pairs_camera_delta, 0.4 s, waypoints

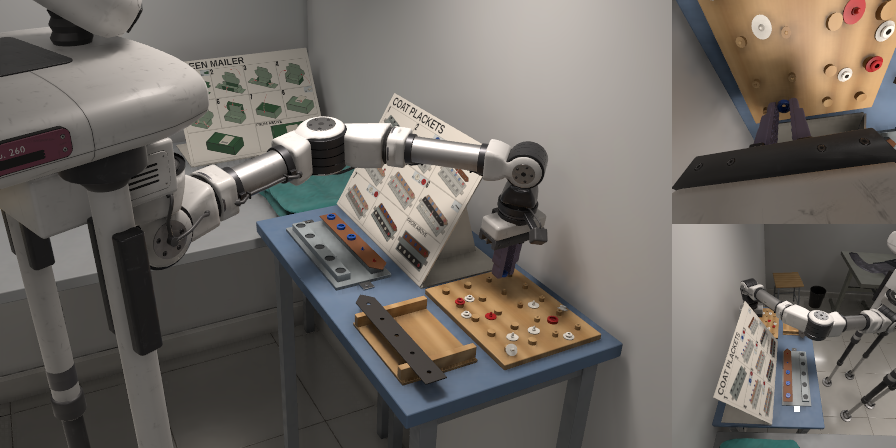R 315 84 1346, -5 83 56, -89 22 -40, 17. Camera 741, -1 -89 -46

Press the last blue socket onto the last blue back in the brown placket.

position x=-72 y=-13 z=-43 rotation rx=-0.3 ry=+0.0 rz=+0.0 grip=-17
